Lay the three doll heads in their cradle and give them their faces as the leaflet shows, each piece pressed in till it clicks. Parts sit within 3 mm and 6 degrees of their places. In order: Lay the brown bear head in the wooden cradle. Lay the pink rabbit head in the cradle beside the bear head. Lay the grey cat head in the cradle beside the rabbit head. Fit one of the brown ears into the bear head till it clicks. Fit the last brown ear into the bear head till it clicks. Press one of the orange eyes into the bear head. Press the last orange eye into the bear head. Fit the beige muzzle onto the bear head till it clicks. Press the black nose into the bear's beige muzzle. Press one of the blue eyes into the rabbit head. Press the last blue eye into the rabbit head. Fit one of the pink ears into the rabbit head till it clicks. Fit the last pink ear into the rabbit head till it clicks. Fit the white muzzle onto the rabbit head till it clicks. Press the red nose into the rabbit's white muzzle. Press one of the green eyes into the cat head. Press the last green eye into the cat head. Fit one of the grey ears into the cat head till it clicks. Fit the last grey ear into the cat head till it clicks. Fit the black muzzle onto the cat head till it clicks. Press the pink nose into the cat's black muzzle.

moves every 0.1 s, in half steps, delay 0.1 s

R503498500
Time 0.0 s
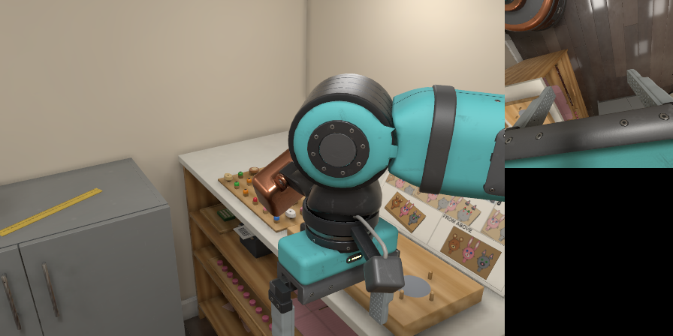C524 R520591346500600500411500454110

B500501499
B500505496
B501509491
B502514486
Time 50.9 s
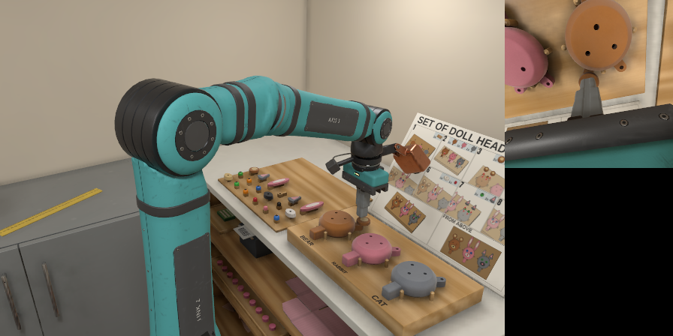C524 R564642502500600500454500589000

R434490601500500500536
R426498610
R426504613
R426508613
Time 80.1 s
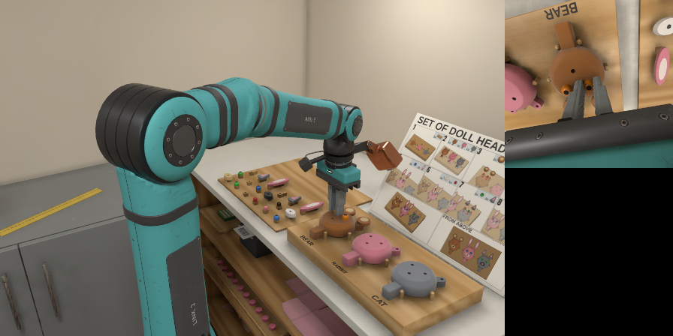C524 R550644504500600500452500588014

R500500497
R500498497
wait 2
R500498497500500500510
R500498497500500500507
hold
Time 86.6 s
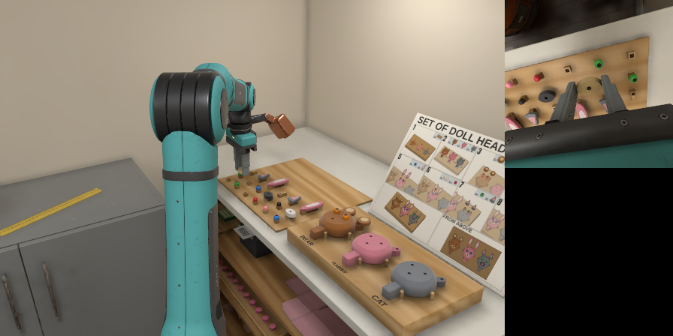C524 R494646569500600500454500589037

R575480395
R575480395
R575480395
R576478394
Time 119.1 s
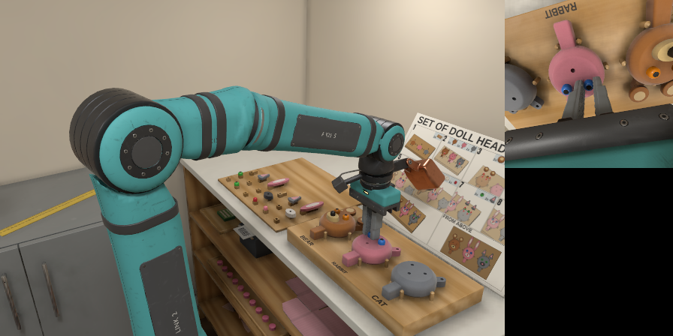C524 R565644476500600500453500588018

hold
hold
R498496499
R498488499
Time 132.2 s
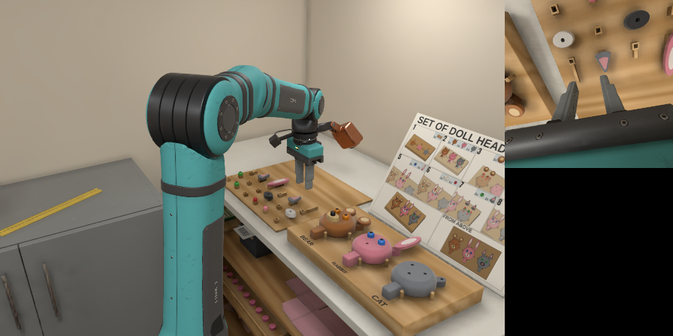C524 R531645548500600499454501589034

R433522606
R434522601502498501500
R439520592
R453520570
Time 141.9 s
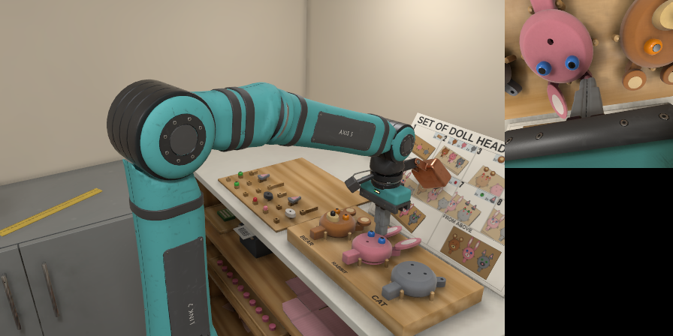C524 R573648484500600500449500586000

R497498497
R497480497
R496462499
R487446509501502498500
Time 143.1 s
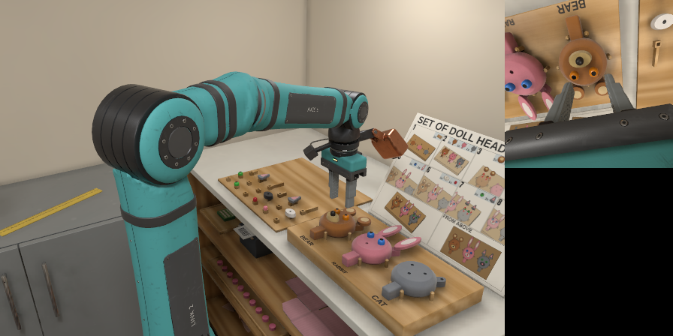C524 R549636506501600500451501587048

R413532576
R419548573502502501500
R420554571
R424558564
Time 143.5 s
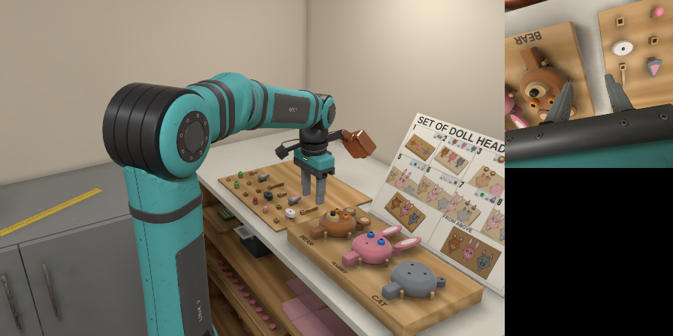C524 R534643520501600500452501588048

R432556557502502501500
R452546540
R471534525
R487520509
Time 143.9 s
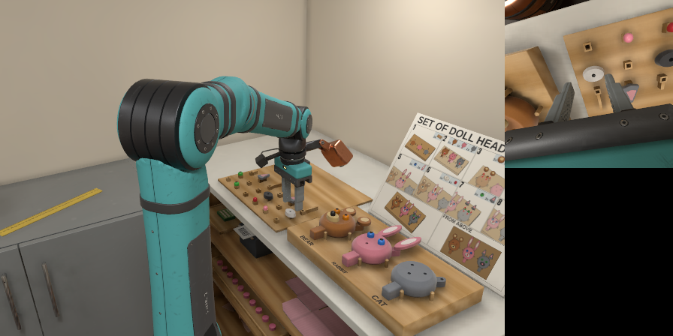C524 R524652528501600500453500588048

hold
hold
hold
R500506497
R500516497500502500500
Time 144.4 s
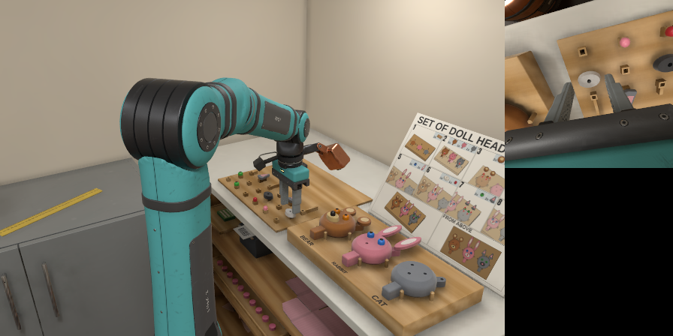C524 R524654529500600500453500588048

R498524499
R498524499
R498516499
hold
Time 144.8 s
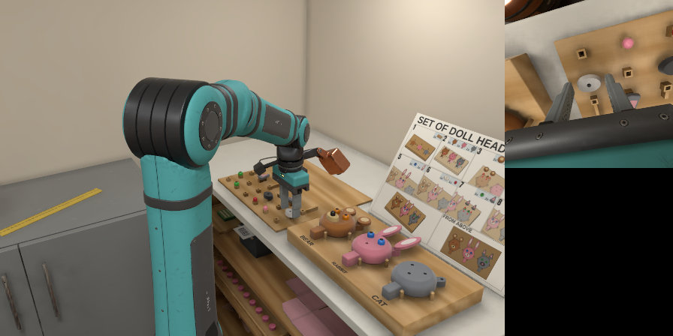C524 R524658529500600500454500589048

hold
hold
R498498499500500500493
hold
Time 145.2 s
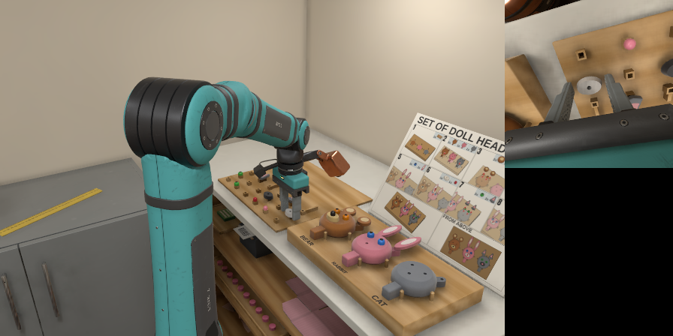C524 R524659529500600500454500589044

R500498497500500500493
hold
R500496497500500500493
hold
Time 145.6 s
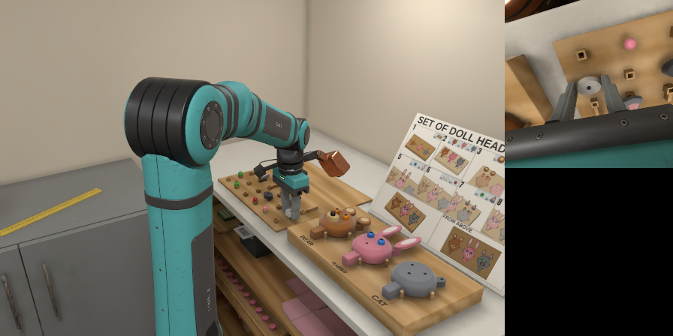C524 R524659529500600500454500589037

hold
R498488499
R498476499
R497460497
R500450494
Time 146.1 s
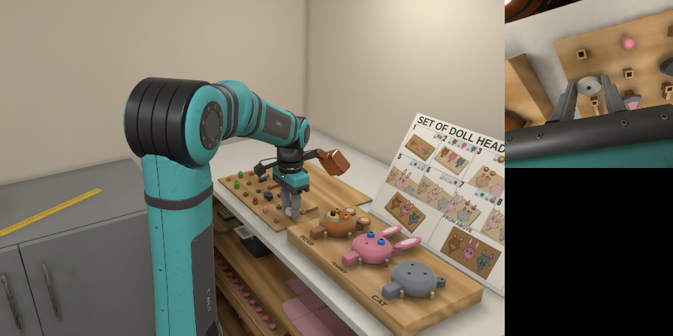C524 R524656529500600500454500589037

R511446478
R525446458
R541446435
R551444417
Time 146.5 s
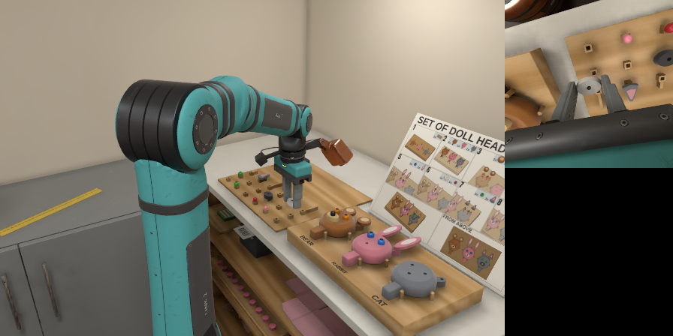C524 R526647524500600500454500589037

R556444408
R558446405
R560452403498498499500
R561460402
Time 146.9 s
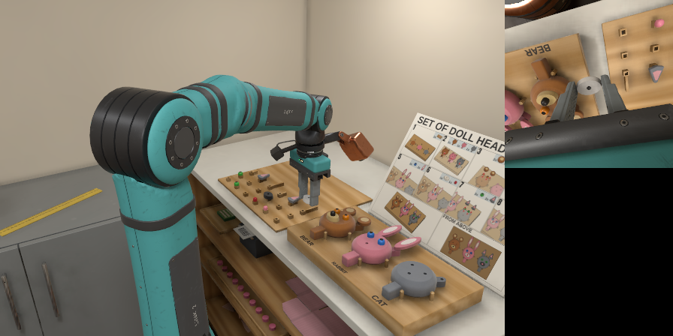C524 R537638508500600501454499589037

R561474399
R563486396
R563494396498498499500
R565496397
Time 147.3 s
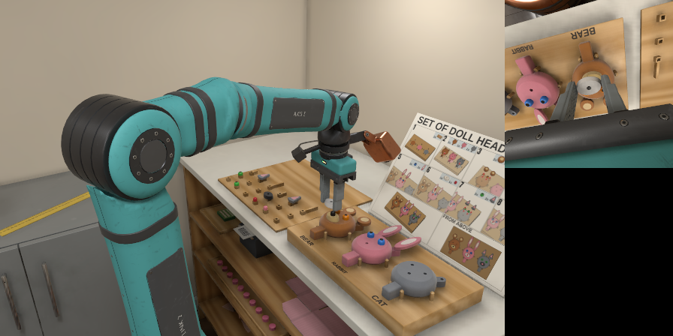C524 R548633490500600501453499588037

R562498400
R557502409
R540508432
R525512456
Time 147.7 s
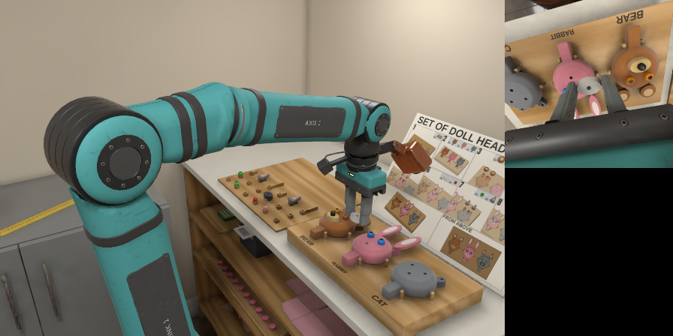C524 R559633473500600501453499588037

R511510478
hold
hold
hold
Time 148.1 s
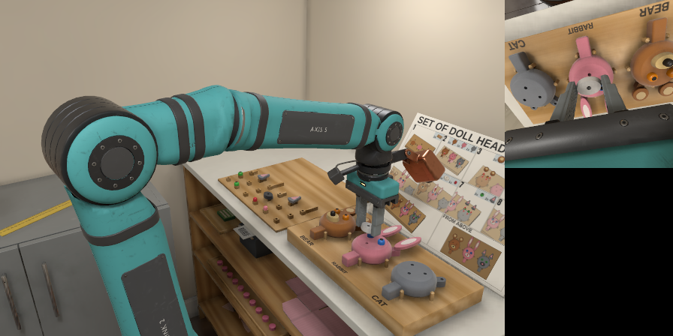C524 R561635469500600500453500588037

hold
hold
hold
R499498502
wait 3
R498508499
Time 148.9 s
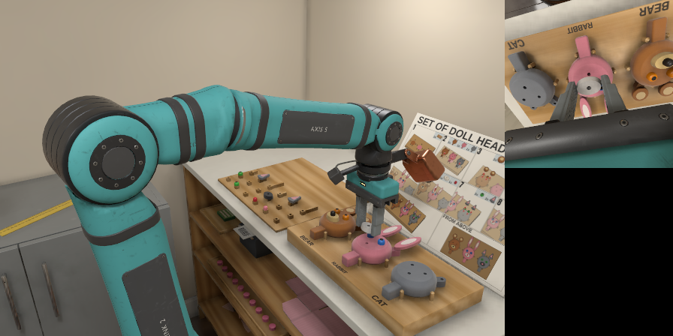C524 R561635470500600500452500588037

R497518497500502500500
R497526497500504500500
R498528499
R498526499
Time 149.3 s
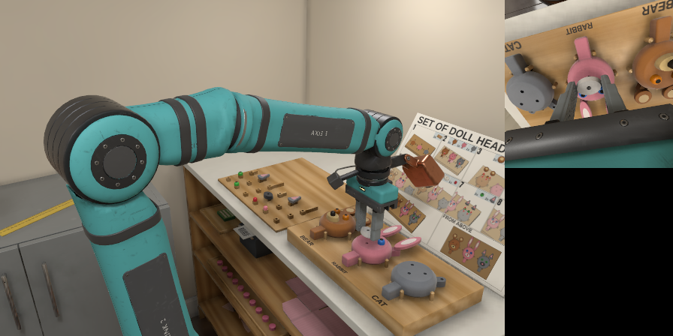C524 R561640469500600500454500589037

R498524499
R498520499
R498516499
R498510499
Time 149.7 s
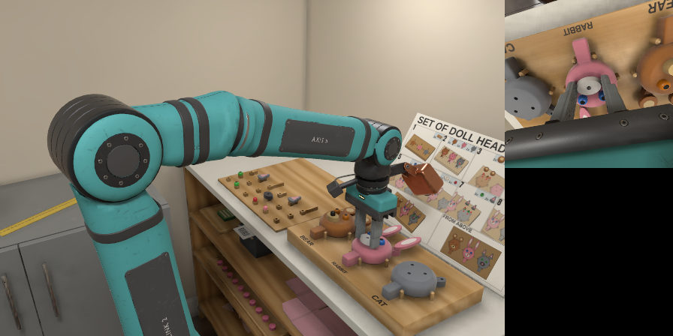C524 R561644469500600500454500589037

hold
R498500499
R498498499
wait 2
R498498499500500500510
R498498499500500500506
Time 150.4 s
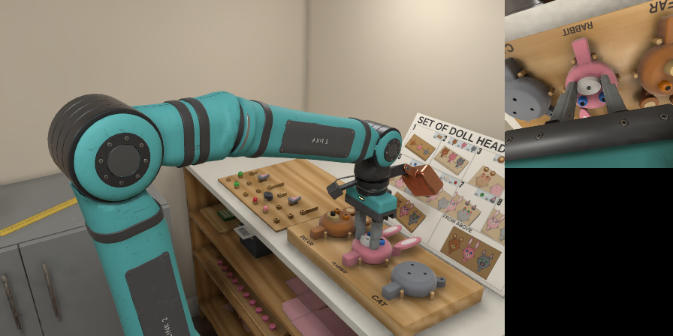C524 R561644469500600500454500589043

hold
hold
R500488500
R500474500
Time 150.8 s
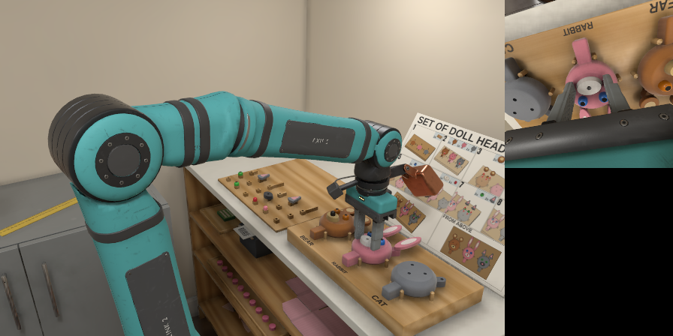C524 R561643469500600500454500589043

R498468499
R497474497
hold
R498498499
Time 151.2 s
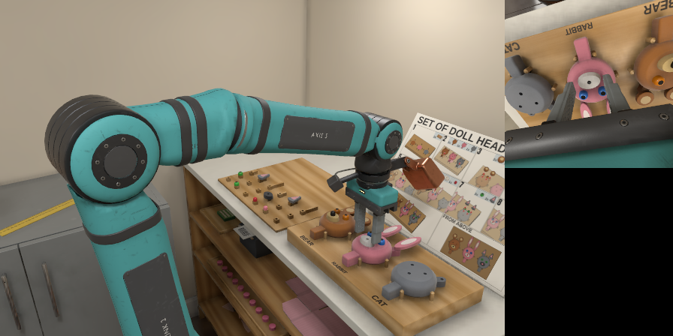C524 R561639469500600500454500589043

hold
R497502500500500500460
R499500502500500500460
R500498500500500500472
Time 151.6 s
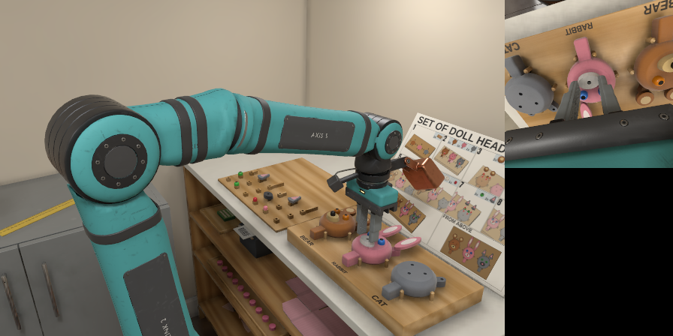C524 R561640469500600500454500589007

R498498499
hold
hold
R498504499
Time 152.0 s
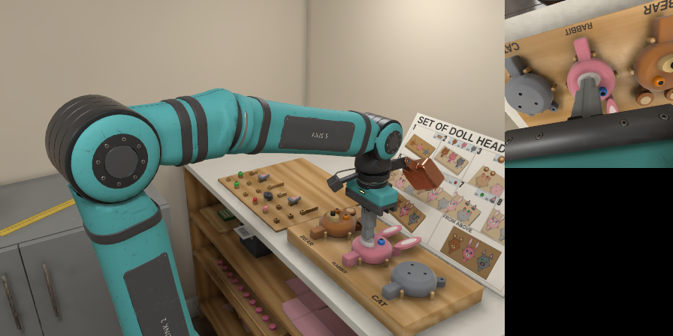C524 R561640469500600500454500589000

R500512500
R498520499
R498520499
R498520499
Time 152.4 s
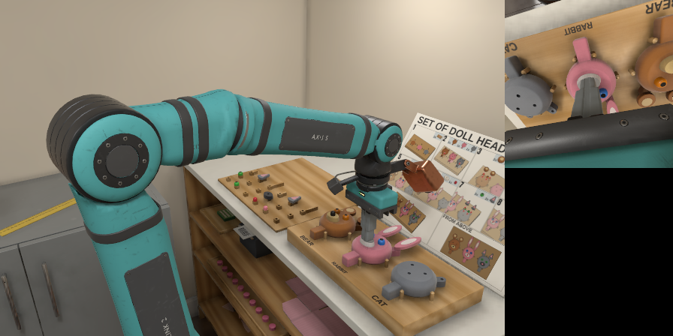C524 R561641469500600500454500589000

hold
R498518499500500500500
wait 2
R498510499
R498498499
R498482499
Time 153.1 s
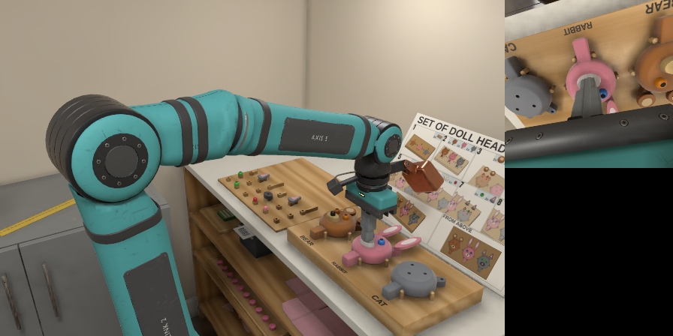C524 R561641470500600500454500589000

R496468502
R480462520
R461468545500500500522
R442482574
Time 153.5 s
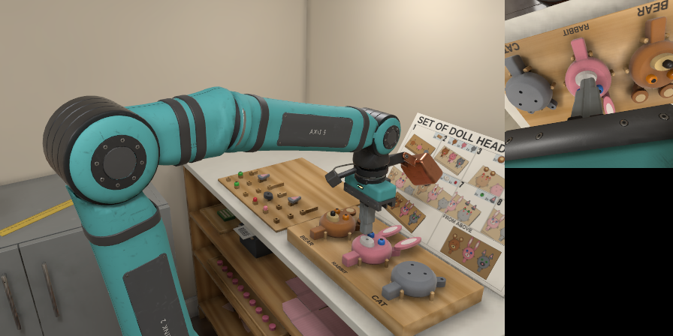C524 R558636473500600500454500589004

R430492590
R422496599
R420498602
R418502604
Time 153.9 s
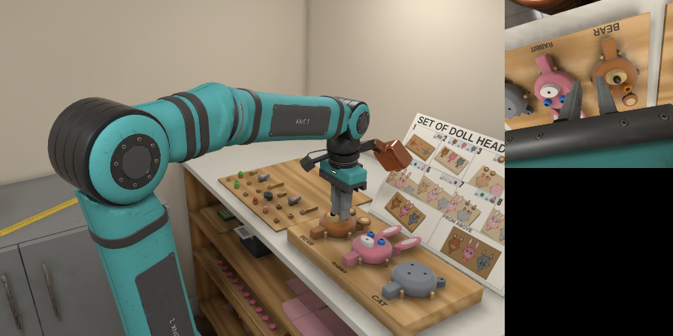C524 R545635490500600499454501589022

R420508602
R420516602502498501500
R421524601
R421528601
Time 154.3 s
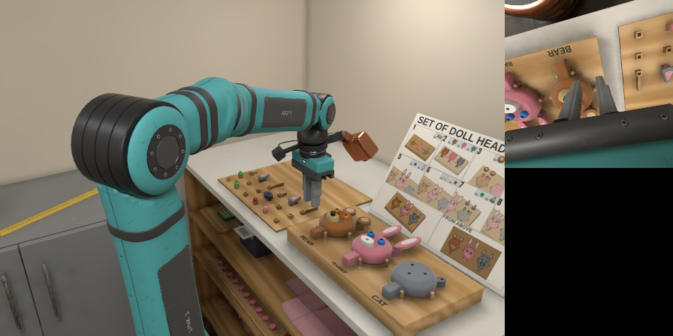C524 R531638509501600499453501588022

R422530599
R422530599
R421530598
R419530600
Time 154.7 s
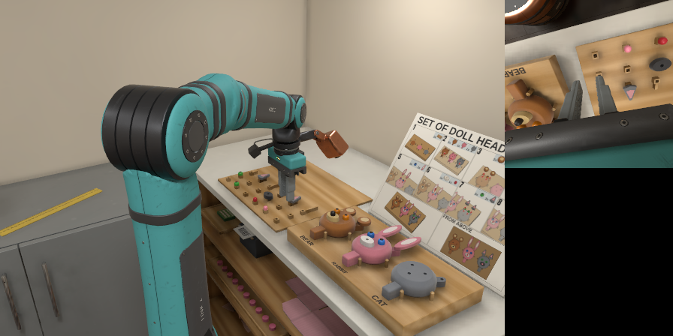C524 R517644527501600499453501588022

R422528599
R426528595
R433528587
R448528566
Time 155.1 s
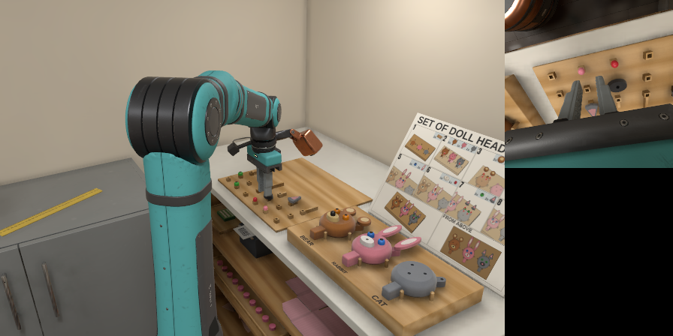C524 R504649545500600499453501588022

R466524542
R484516518
R493506505
hold
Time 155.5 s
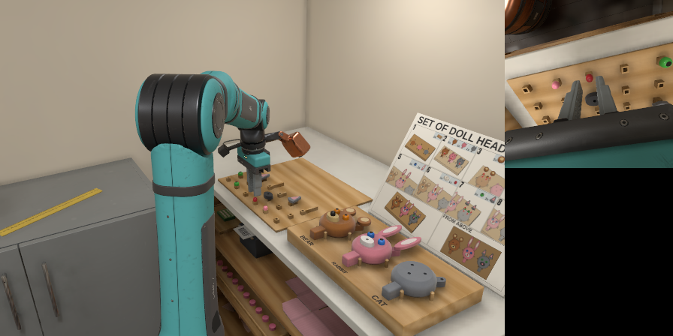C524 R500653550500600500453500588022

hold
hold
R500508497
R500518497
R500526497
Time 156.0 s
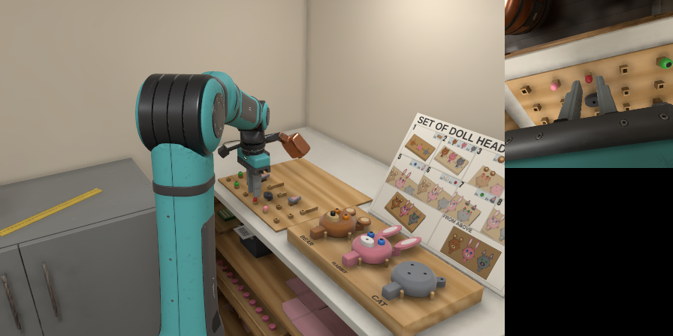C524 R500654550500600500453500588022

R498524499
R498516499
hold
hold
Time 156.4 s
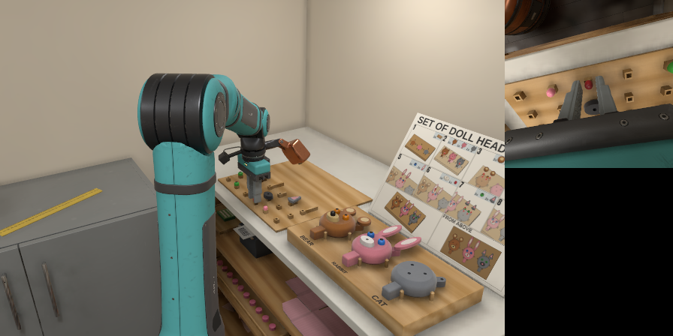C524 R500658550500600500453500588022

R500496497
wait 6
R500496497500500500493
hold
R500496497500500500493
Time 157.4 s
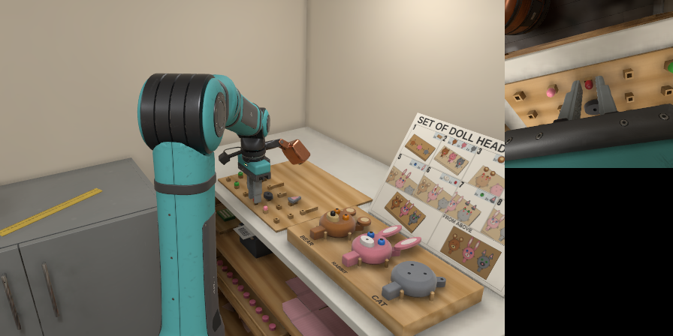C524 R500658550500600500453500588015

R498498499501500498494
R498498499501500498496
hold
R500492497500500500496
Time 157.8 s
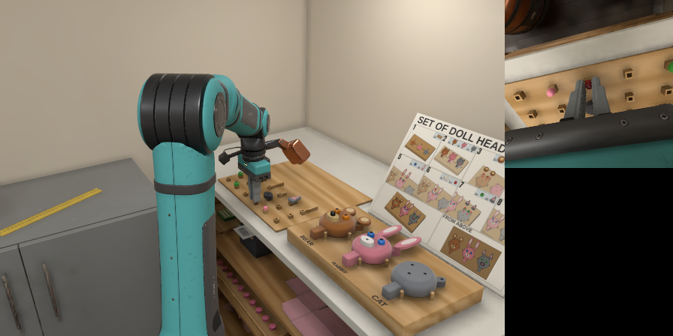C524 R500658550500600500453500588011

R500482497500500500504
R500468497
R498456499
R507450485
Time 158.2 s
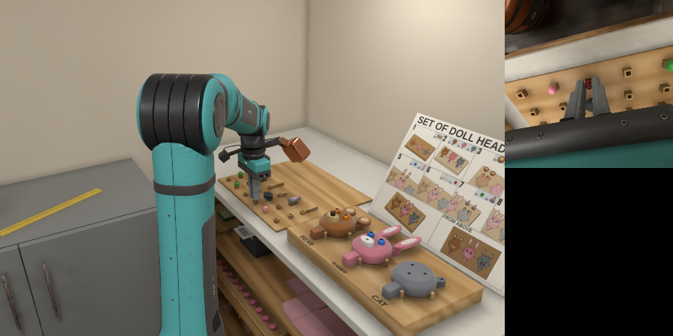C524 R500655550500600500453500588011

R524452463
R546460437
R562466416
R570470404
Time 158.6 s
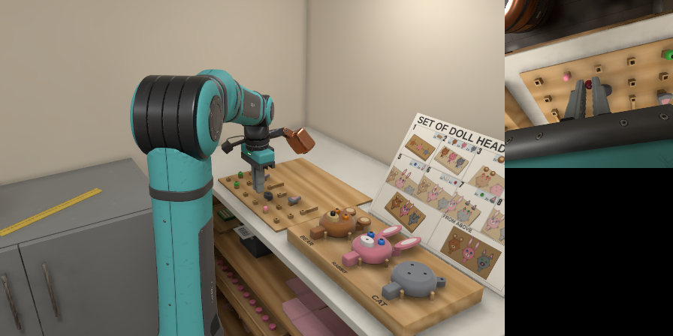C524 R505647543500600500453500588011

R573470400
R575472398
R576472397
R576474397
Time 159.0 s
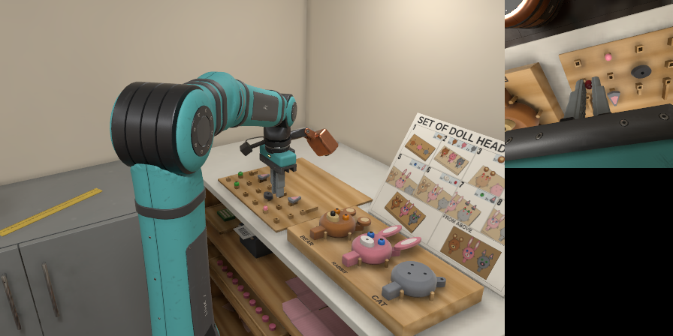C524 R519642525500600501453499588011

R576472397
R576472397
R576474397
R578476398
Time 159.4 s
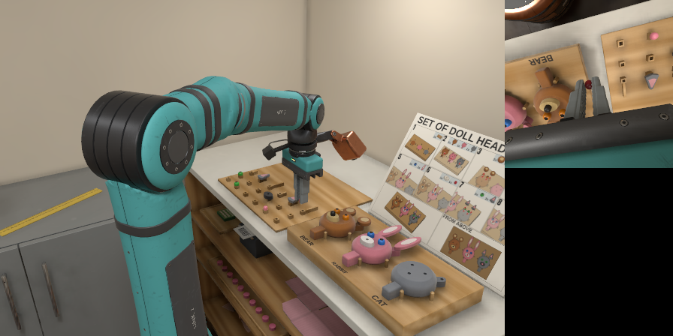C524 R533638507500600501453499588011

R578482398
R577486395
R577490395
R576492397
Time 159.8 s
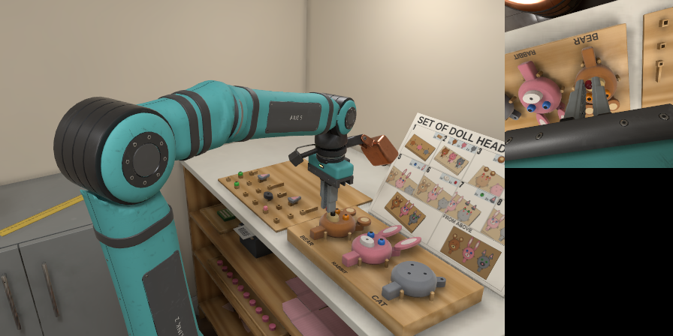C524 R547635488500600501453499588011

R574494402
R561498418
R543506442
R524510466
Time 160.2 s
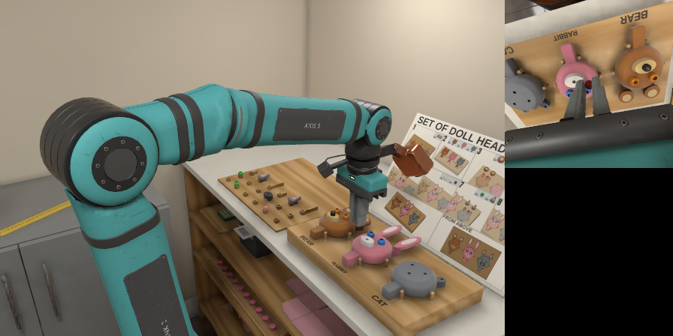C524 R559634472500600501453499588011

hold
hold
R500498500
hold
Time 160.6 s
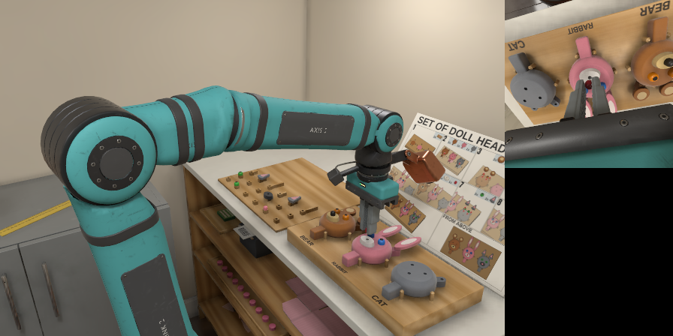C524 R561636469500600500453500588011

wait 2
R498508499500498500500
R498518499
R498522499
R497522500
